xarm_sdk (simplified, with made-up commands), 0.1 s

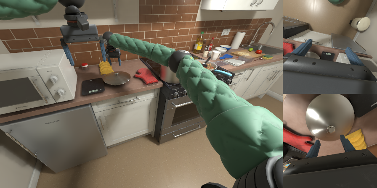R 1054 -149 1075, 24 -11 -96, 42 91 -1, 66. L 641 8 1280, 0 0 -100, 0 100 0, 110. Camera 148 -31 1455, 74 -28 -61, -36 -93 0
right.set_servo_cartesian([1053.9, -149.5, 1075.2, -179.7, 15.2, 155.5])
right.set_gripper_position(510)
left.set_servo_cartesian([641.4, 7.7, 1279.7, 179.9, -0.1, -179.9])
left.set_gripper_position(850)

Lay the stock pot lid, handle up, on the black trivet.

right.set_servo_cartesian([1035.9, -146.4, 1097.7, -179.6, 15.0, 155.5])
left.set_servo_cartesian([641.5, 7.6, 1280.6, 179.9, -0.1, -179.9])
